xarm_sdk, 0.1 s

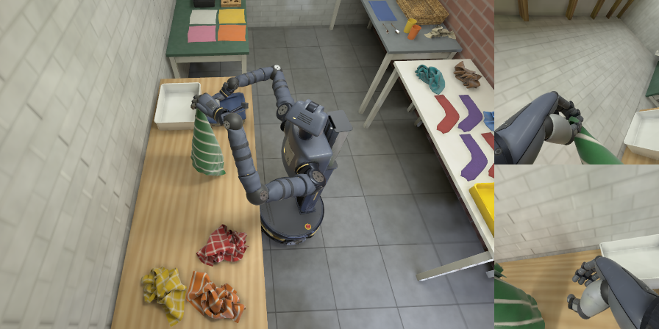R 504 -335 250, 28 71 -65, 93 -37 -1, 27, tips 15 29 122, 21 68 124, 4 72 125, -13 74 121, -28 76 109. L 532 -83 587, 43 -57 -71, -42 56 -71, 0, tips 14 -47 121, 22 -57 125, 4 -58 124, -13 -54 122, -28 -57 109. Base. Camera 481 768 1423, -9 -52 -85, -98 18 -1
right.set_servo_cartesian([504.0, -334.7, 250.3, -179.4, -49.4, 67.9])
right.set_gripper_position(236)
right.move_thumb(15.4, 28.6, 122.4)
right.move_index(20.7, 68.5, 124.1)
right.move_middle(3.7, 72.0, 124.5)
right.move_ring(-12.9, 74.2, 121.3)
right.move_little(-28.0, 76.2, 109.5)
left.set_servo_cartesian([532.4, -82.7, 587.0, -134.8, 0.1, -143.1])
left.set_gripper_position(0)
left.move_thumb(14.5, -47.2, 120.8)
left.move_index(21.7, -56.5, 124.7)
left.move_middle(3.6, -58.3, 123.9)
left.move_ring(-12.5, -54.4, 121.8)
left.move_little(-27.7, -56.6, 109.0)
base.move(0.0, 0.0, 0.0)

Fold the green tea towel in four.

right.set_servo_cartesian([515.5, -297.7, 265.4, -180.1, -51.3, 68.9])
right.set_gripper_position(206)
right.move_thumb(15.6, 28.0, 122.5)
right.move_index(20.7, 68.8, 124.3)
right.move_middle(4.2, 72.4, 124.5)
right.move_ring(-12.9, 74.9, 121.2)
right.move_little(-28.0, 75.5, 109.6)
left.set_servo_cartesian([532.5, -82.7, 587.1, -134.8, 0.1, -143.1])
left.move_thumb(16.9, -57.7, 115.9)
left.move_index(20.6, -47.3, 121.1)
left.move_middle(4.0, -56.6, 123.4)
left.move_little(-27.7, -56.5, 109.0)
base.move(0.1, 0.0, 0.0)
